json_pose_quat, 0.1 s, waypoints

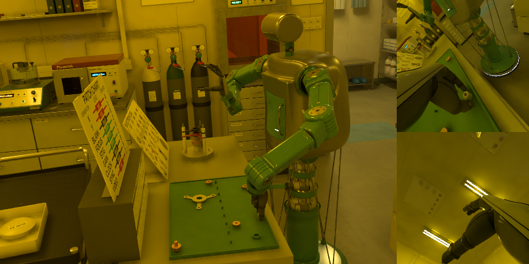R 377 -251 347, 93 0 36, -36 0 93, 96, tips 15 -12 123, 21 106 124, 4 106 125. L 411 501 26, 0 0 -100, 17 98 0, 14, tips 15 -26 124, 16 -67 126, 6 -43 74. Base. Camera 825 1593 702, -20 -93 -31, -97 23 -8
{"right": {"position": [0.377, -0.251, 0.347], "rotation": [0.584, 0.399, 0.399, 0.584], "gripper": 0.096, "thumb": [0.015, -0.012, 0.123], "index": [0.021, 0.106, 0.124], "middle": [0.004, 0.106, 0.125]}, "left": {"position": [0.411, 0.501, 0.026], "rotation": [0.001, -0.088, -0.996, 0.001], "gripper": 0.014, "thumb": [0.015, -0.026, 0.124], "index": [0.016, -0.067, 0.126], "middle": [0.006, -0.043, 0.074]}, "base": [0.000, 0.000, 0.000]}

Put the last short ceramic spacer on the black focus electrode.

{"right": {"position": [0.376, -0.251, 0.347], "rotation": [0.585, 0.399, 0.398, 0.584]}, "left": {"position": [0.411, 0.502, 0.026], "gripper": 0.011, "thumb": [0.015, -0.029, 0.124], "index": [0.015, -0.063, 0.126]}}
